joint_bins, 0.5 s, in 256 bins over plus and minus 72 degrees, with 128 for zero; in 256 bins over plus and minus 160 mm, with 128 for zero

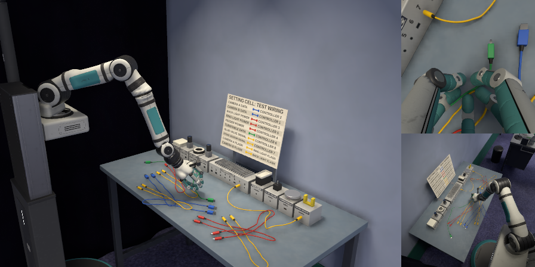R joints 46 65 96 143 21 19, 547 -434 892, 55 -27 -79, -71 35 -61, 21, tips 0 -18 147, 18 -6 146, 10 15 147, -11 15 147, -18 -6 146. Torso joints 878. Base. Camera -459 -1714 1748, 59 73 -34, 78 -63 0

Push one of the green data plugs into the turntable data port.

132 136 110 107 122 148 51 128 124 128 132 127 128 131 131 128 126 131 128 124 127 128 128 128 128 128
